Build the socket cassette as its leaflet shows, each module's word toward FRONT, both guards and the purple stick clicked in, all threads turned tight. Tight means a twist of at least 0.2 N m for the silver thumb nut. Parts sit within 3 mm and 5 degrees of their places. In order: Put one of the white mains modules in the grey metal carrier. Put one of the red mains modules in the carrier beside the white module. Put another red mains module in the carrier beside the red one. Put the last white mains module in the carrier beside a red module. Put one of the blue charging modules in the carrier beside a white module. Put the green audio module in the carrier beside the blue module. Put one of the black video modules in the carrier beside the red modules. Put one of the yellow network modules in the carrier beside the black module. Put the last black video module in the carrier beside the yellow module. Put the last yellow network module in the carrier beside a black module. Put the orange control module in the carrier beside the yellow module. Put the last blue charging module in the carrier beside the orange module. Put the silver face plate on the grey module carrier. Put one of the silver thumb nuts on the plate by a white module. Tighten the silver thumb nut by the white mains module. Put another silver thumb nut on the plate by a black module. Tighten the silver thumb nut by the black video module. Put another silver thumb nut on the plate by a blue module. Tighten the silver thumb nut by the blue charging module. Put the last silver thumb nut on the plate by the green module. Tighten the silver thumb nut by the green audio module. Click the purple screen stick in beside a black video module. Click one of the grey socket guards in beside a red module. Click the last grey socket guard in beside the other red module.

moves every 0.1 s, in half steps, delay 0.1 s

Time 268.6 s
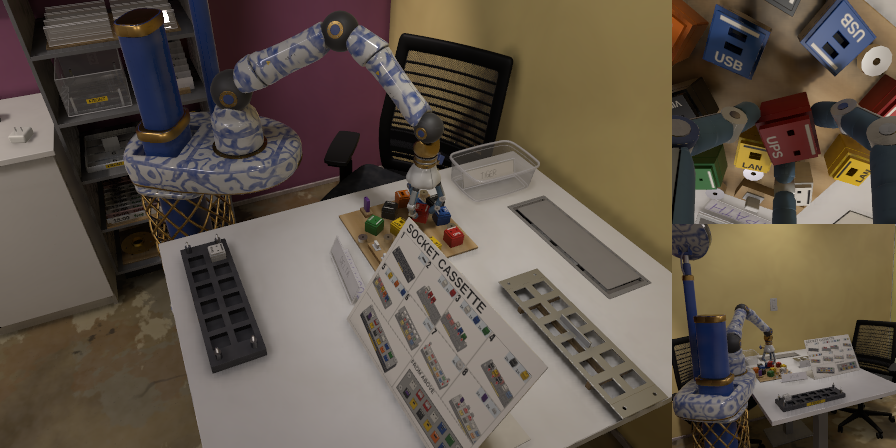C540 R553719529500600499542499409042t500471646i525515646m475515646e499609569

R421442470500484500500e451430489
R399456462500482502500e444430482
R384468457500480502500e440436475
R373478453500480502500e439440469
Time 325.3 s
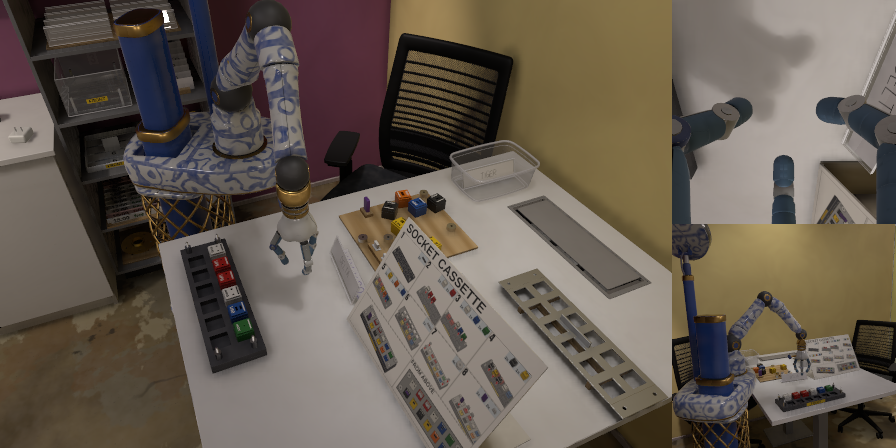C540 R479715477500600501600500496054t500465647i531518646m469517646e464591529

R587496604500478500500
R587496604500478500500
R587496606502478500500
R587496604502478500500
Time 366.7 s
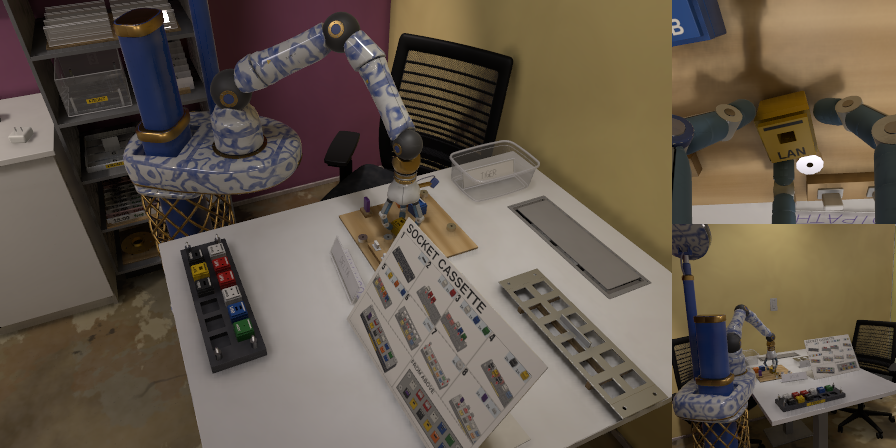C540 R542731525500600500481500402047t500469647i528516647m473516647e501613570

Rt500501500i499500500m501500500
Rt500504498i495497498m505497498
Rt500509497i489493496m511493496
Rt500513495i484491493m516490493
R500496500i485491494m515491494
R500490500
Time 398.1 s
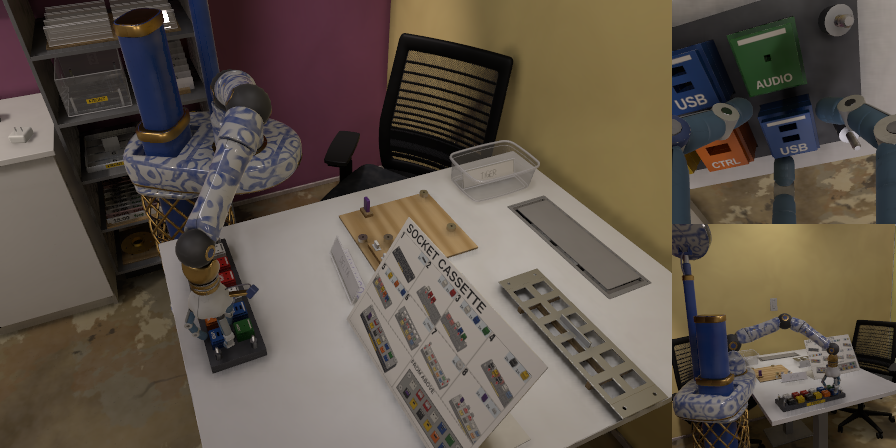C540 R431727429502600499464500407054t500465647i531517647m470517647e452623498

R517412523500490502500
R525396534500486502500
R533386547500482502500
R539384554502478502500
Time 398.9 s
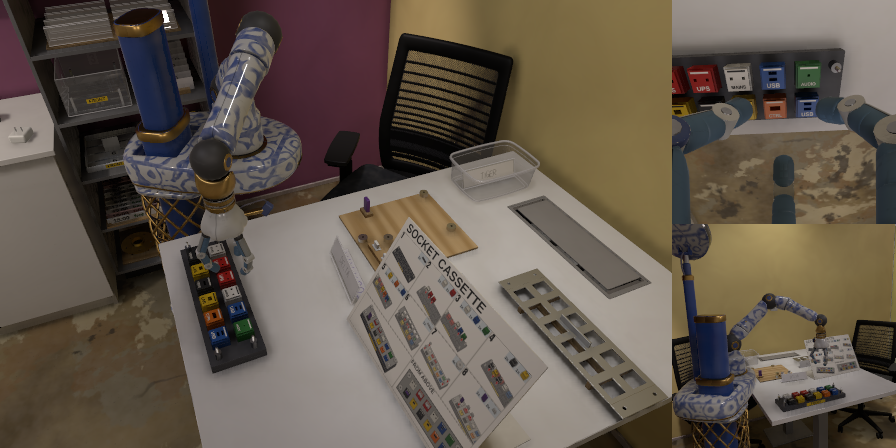C540 R444683446501600498488498401054t500465647i531517647m470517647e458590525

R536402552505482503500
R530422541504486501500
R519446527502490502500
R511468516502494502500
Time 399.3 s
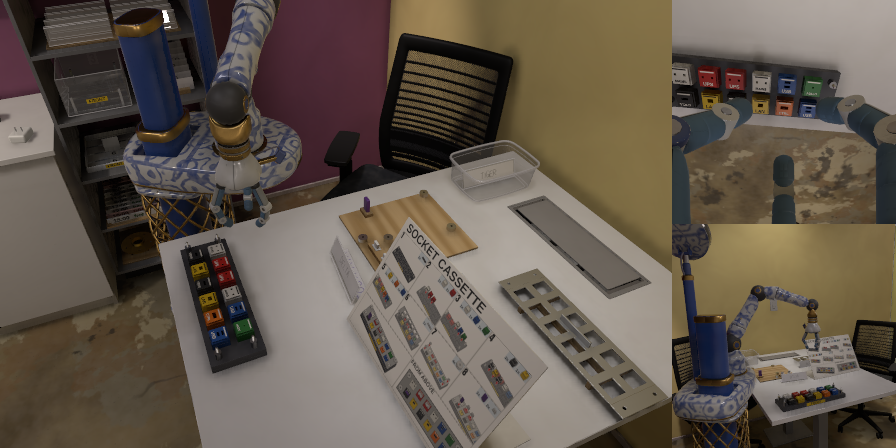C540 R452664456501600499500499400054t500465647i531517647m470517647e456582537

hold
hold
R500500500
hold
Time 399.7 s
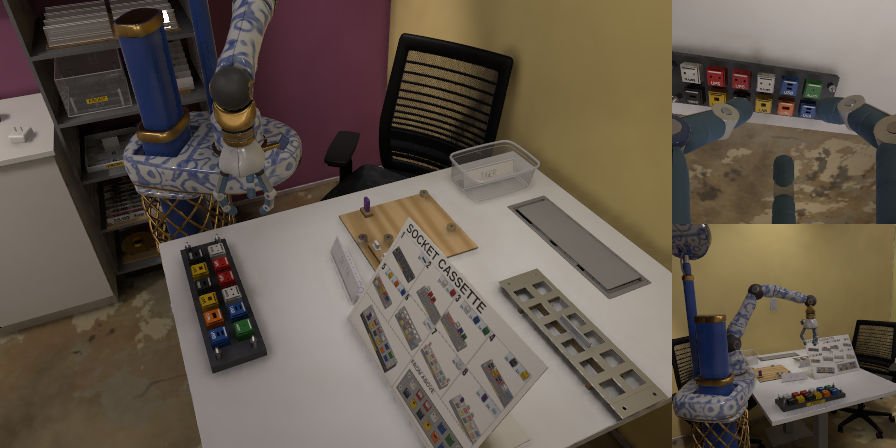C540 R453661458500600500502500400054t500465647i531517647m470517647e456582538

B499500501
B495498505
B488496511
B481494517
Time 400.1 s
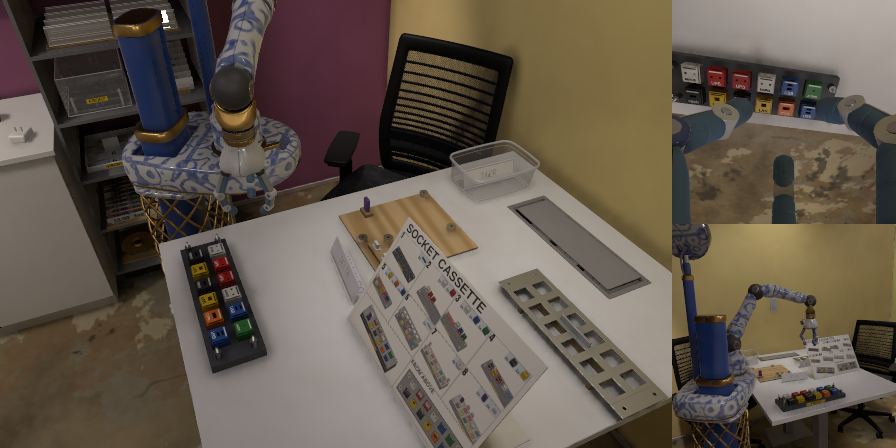C540 R452661458500600500504500400054t500465647i531517647m470517647e454582538

B475492522
B469489528
B463487533
B457485538
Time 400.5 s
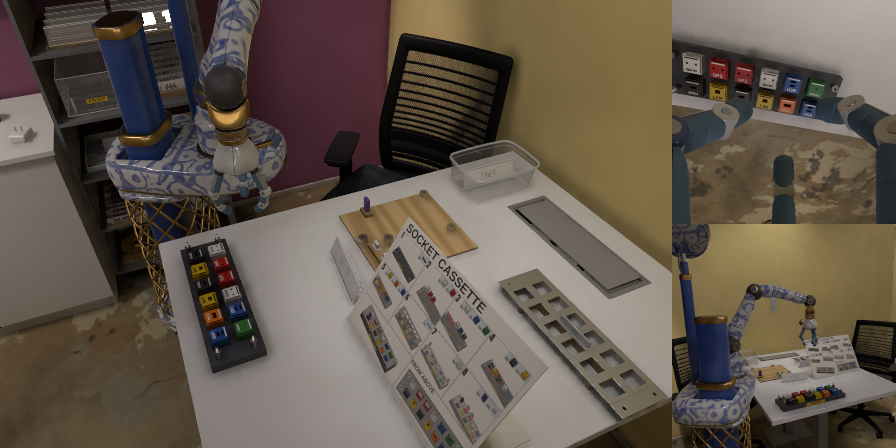C540 R448661459500600500512500401054t500465647i531517647m470517647e444582539

B453483542
B449482546
B445480549
B443479551
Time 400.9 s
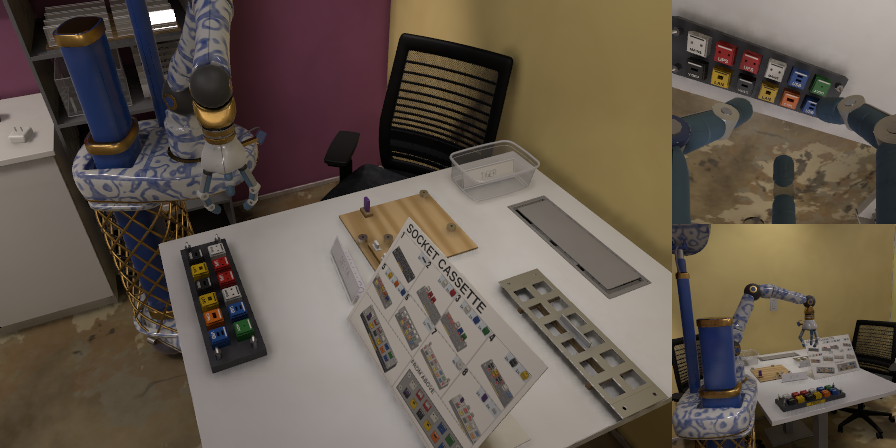C540 R441661461500600500525500403054t500465647i531517647m470517647e426582539

B441478553
B441478554
B439478555
B439478554
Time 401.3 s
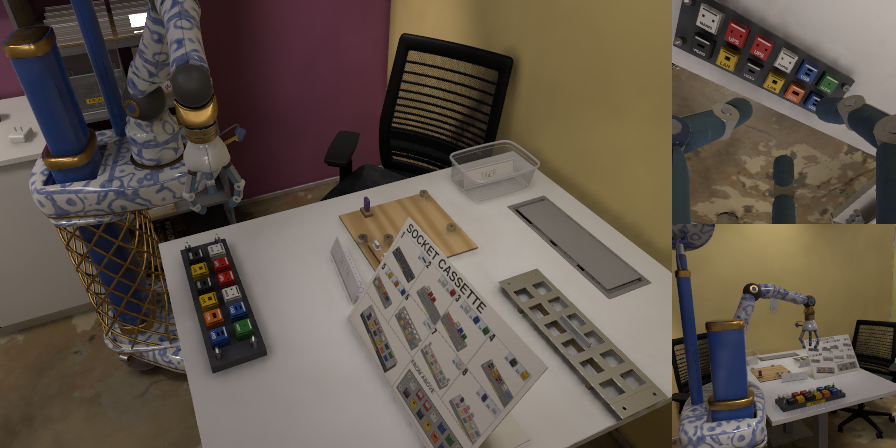C540 R432661461500600500540500408054t500465647i531517647m470517647e405582536

B442479552
B443479551
B446480549
B450482545
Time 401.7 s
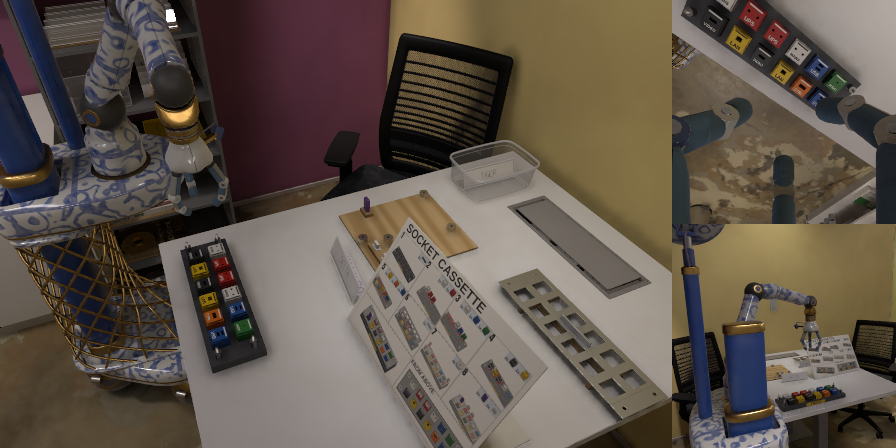C540 R424661460500600500553500415054t500465647i531517647m470517647e386582530

B454484542
B458485538
B463487532
B468489528
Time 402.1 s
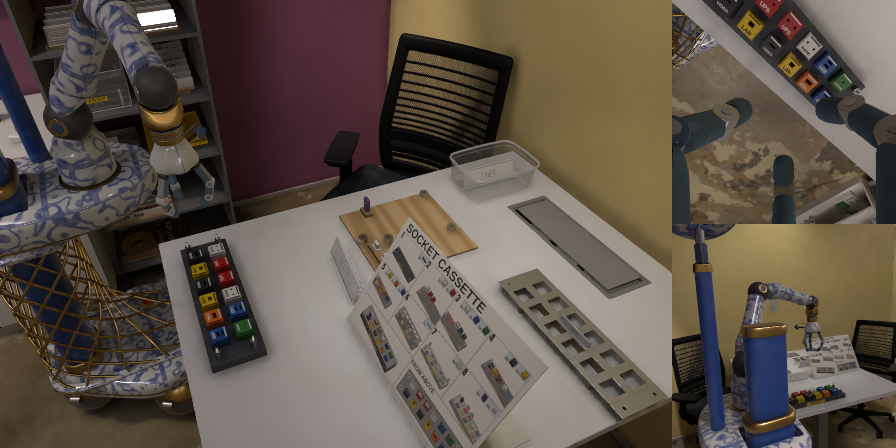C540 R418661459500600500563500422054t500465647i531517647m470517647e372582524

B476492522
B482494516
B488496510
hold
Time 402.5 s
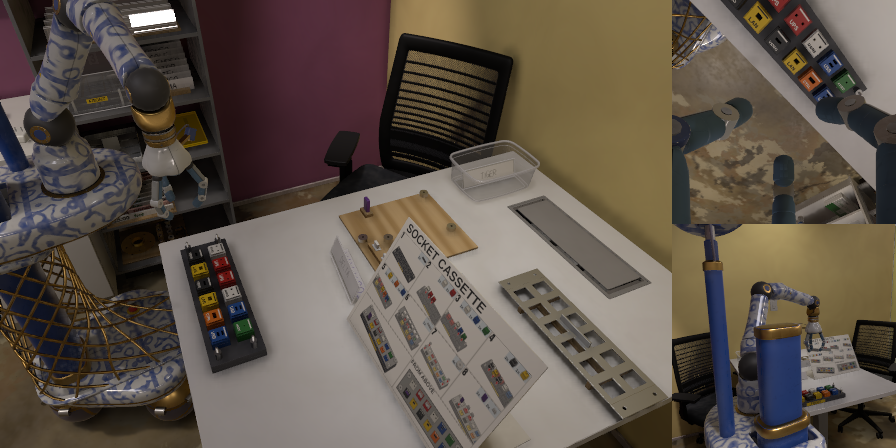C540 R415661458500600500566500425054t500465647i531517647m470517647e366582521

B499499501
B500497500
B499495501
B498492501
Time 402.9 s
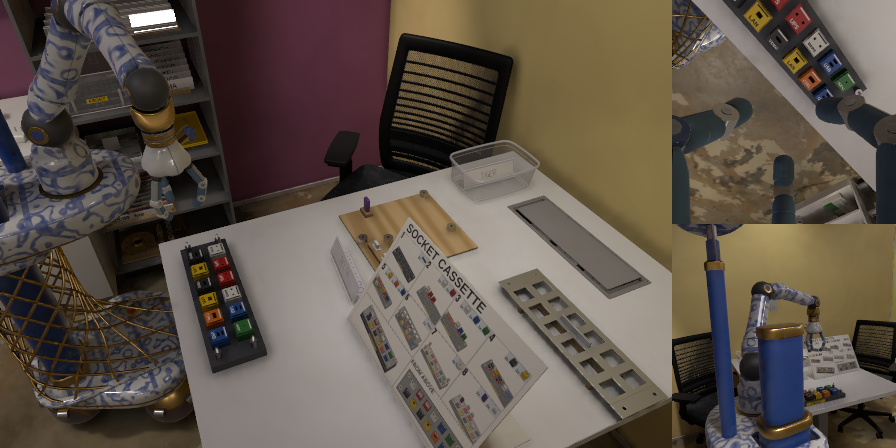C540 R416661457500600500567500425054t500465647i531517647m470517647e366582519

B497490501
B497488502
B497486503
B496484503
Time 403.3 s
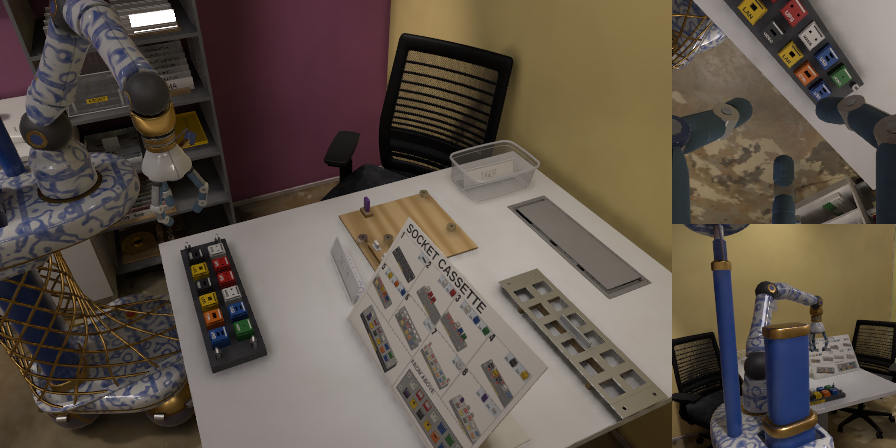C540 R418661452500600500567500426054t500465647i531517647m470517647e368582515

B495481503
B494479503
B494477503
B494475504
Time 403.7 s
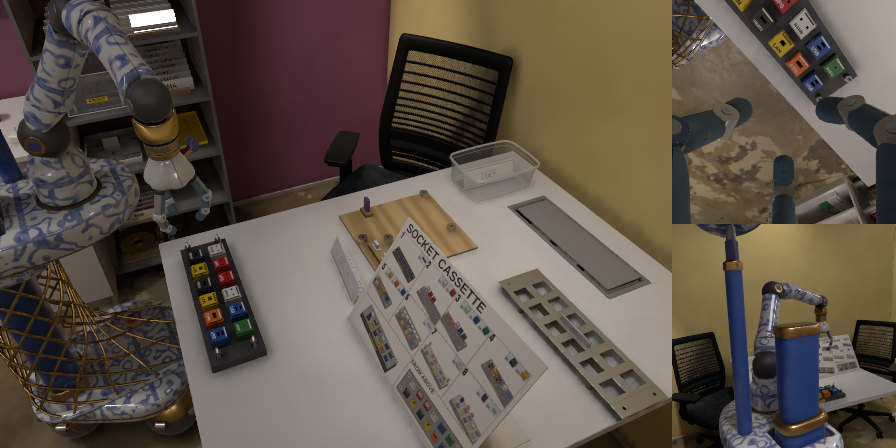C540 R421661445500600500568500426054t500465647i531517647m470517647e370582507

B493473505
B492471505
B492469505
B492467505
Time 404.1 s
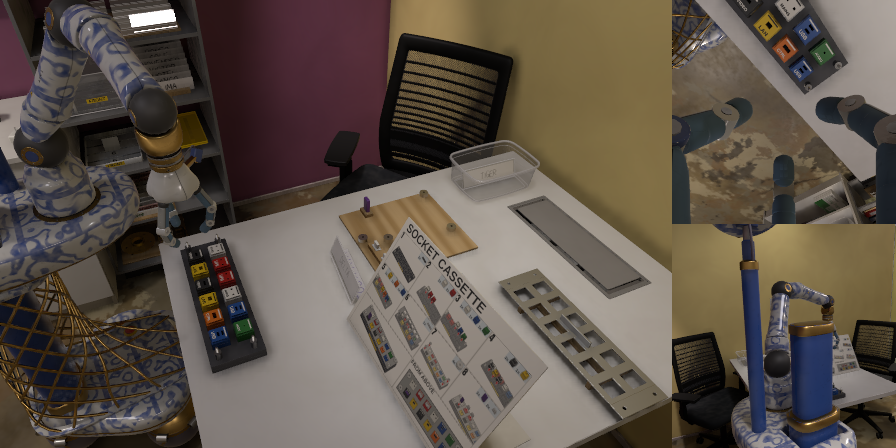C540 R425661434500600500569500427054t500465647i531517647m470517647e374582495

B491466505
B490464506
B490462506
B490461506
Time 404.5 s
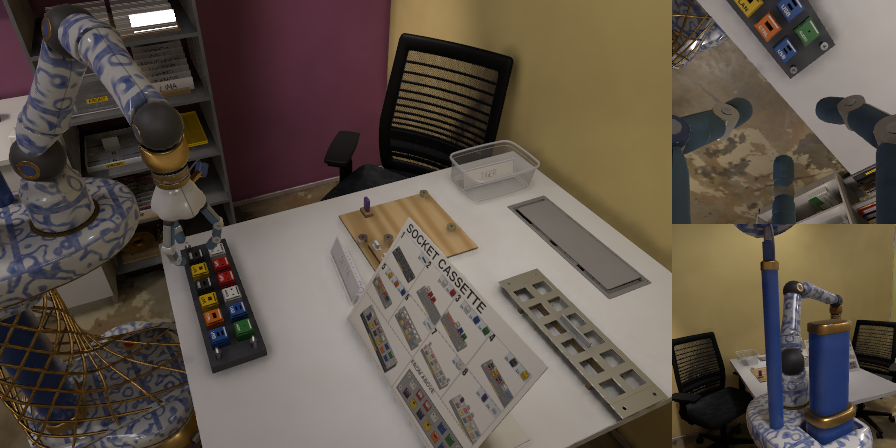C540 R431661421500600500570500429054t500465647i531517647m470517647e379582481

B490459506
B489458507
B488457507
B488455507
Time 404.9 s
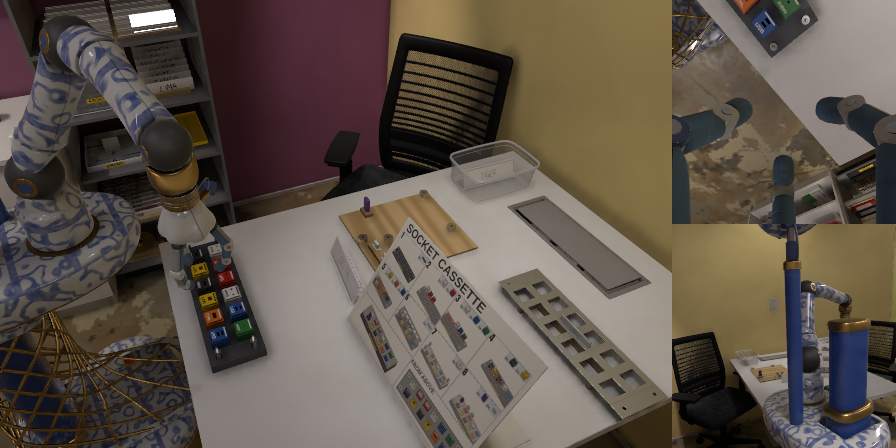C540 R439661406500600500571500430054t500465647i531517647m470517647e385582465

B489454507
B488454508
B487452508
B488452508
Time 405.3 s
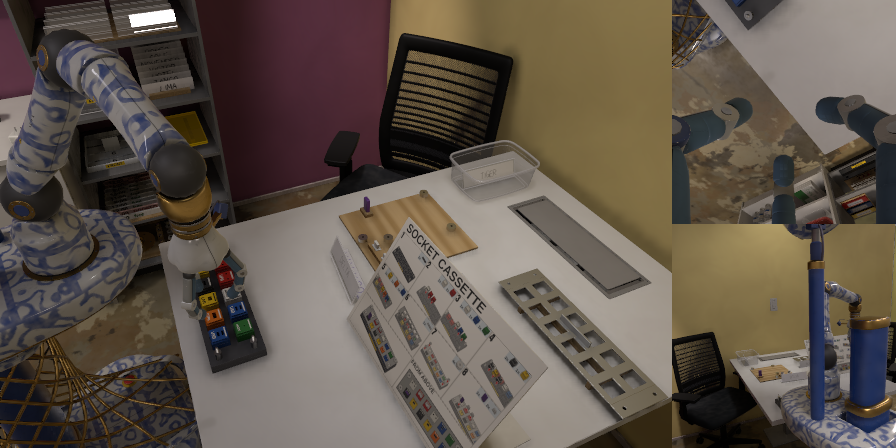C540 R447661389500600500573500432054t500465647i531517647m470517647e392582447

B488451508
B487451508
B487450508
B487450508
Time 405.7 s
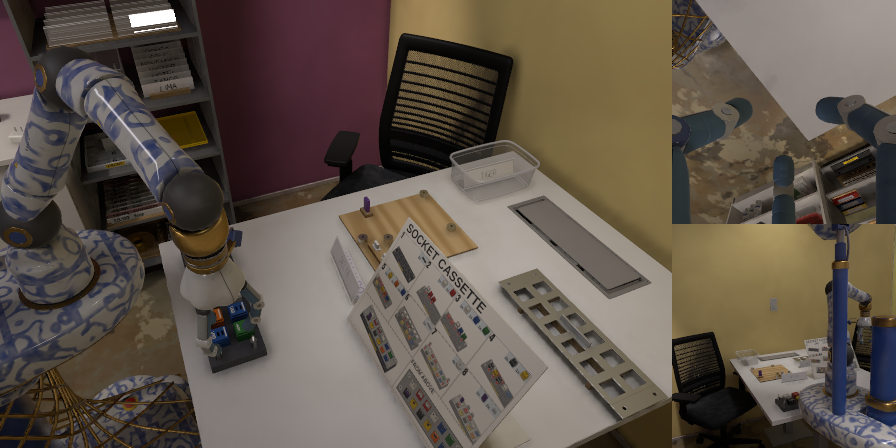C540 R456661372500600500575500433054t500465647i531517647m470517647e400582429

B487448508
B487449508
B486449508
B486450508
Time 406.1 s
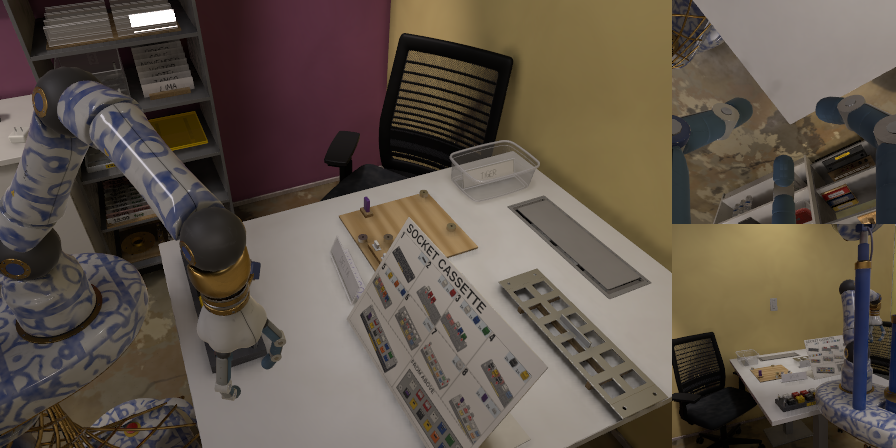C540 R466661354500600500576500435054t500465647i531517647m470517647e409582409

B487449508
B487449508
B487449508
B487449508
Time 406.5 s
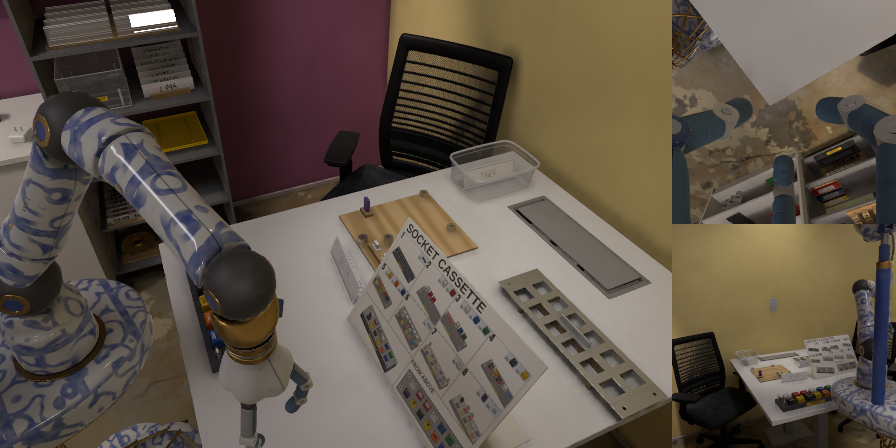C540 R477661336500600500578500437054t500465647i531517647m470517647e418582390

B487450508
B487451508
B488452508
B488453508
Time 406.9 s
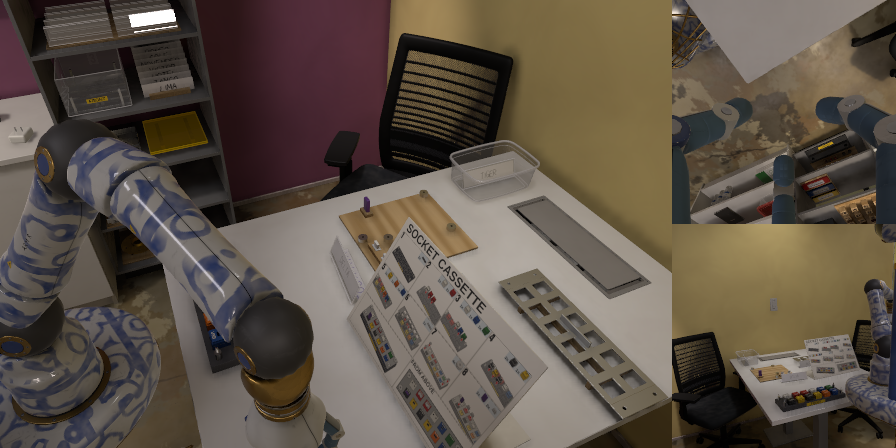C540 R487661319500600500579500439054t500465647i531517647m470517647e427582371

B488454507
B488454507
B488454507
B489456507
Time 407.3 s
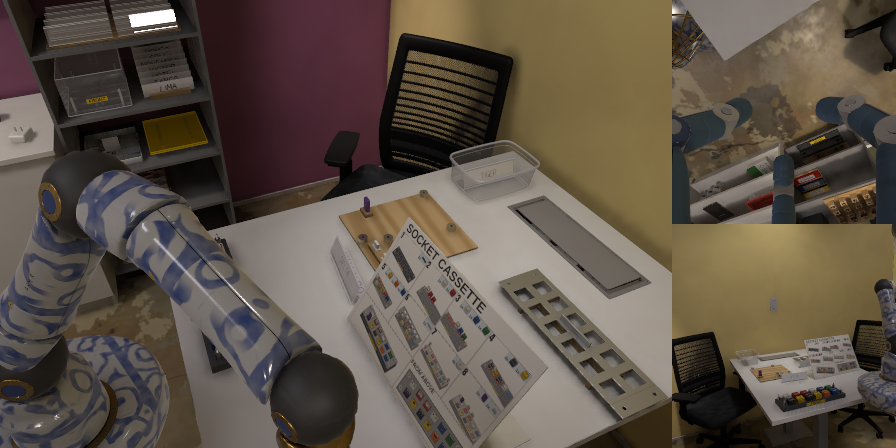C540 R498661303500600500581500441054t500465647i531517647m470517647e436582355

B489457507
B489459507
B489460507
B490462506
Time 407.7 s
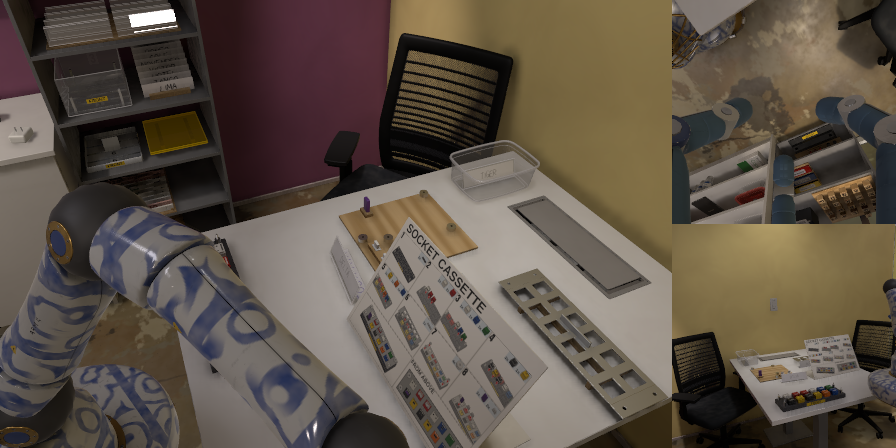C540 R507661289500600500582500442054t500465647i531517647m470517647e445582340

B491463506
B491465505
B491467505
B492469505
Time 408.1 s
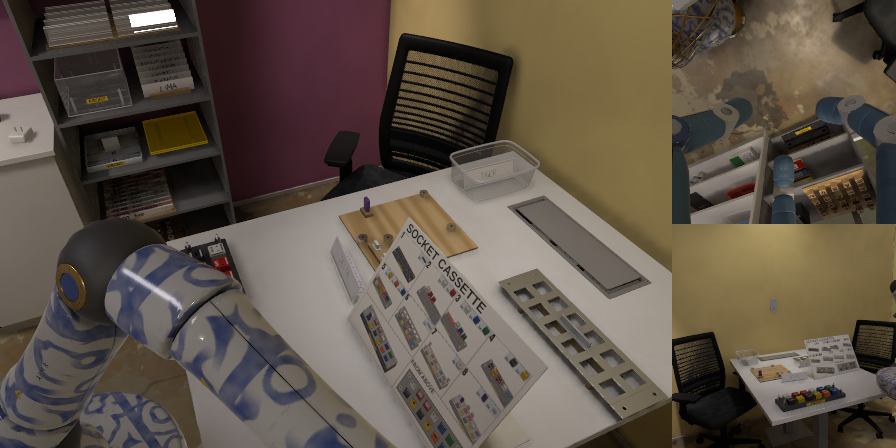C540 R515661278500600500583500444054t500465647i531517647m470517647e452582327

B493470505
B493472505
B493474504
B493476504
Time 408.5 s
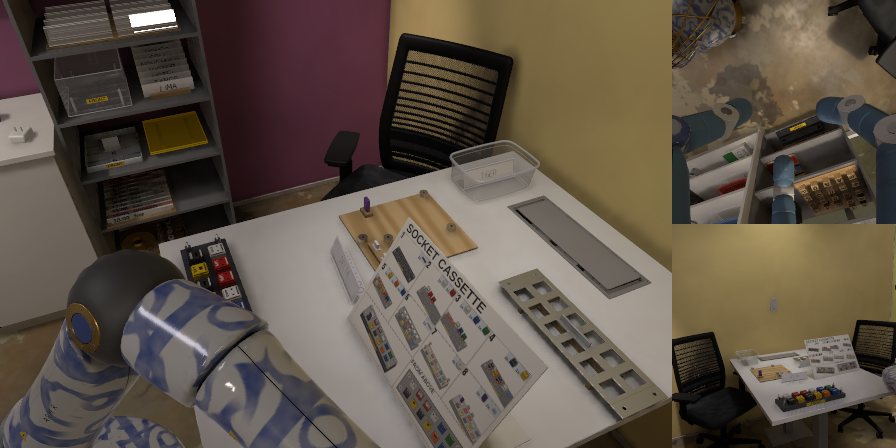C540 R522661269500600500583500445054t500465647i531517647m470517647e458582317

B494478504
B495480503
B496483502
B496485502
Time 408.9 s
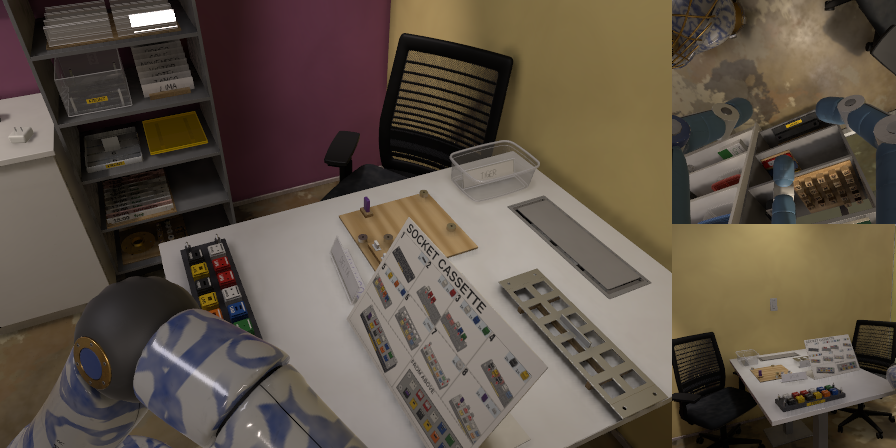C540 R527661262500600500584500446054t500465647i531517647m470517647e463582310

B496487502
B497489502
B498491502
B498493501
